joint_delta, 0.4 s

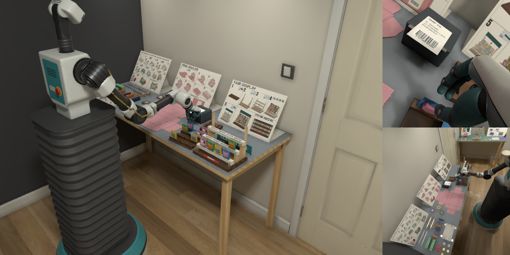R joints 33 0 65 8 -58 1, 634 -207 890, 5 14 -99, 100 -1 5, 14, tips 15 32 124, 23 61 125, 7 61 126, -10 40 66, -22 40 58. Torso joints 445. Base. Camera -744 -1406 1798, 67 58 -47, 66 -76 0

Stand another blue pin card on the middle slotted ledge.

R501498474500526497491t500505500i500496500m500494500r500500500l501499501 B500500500
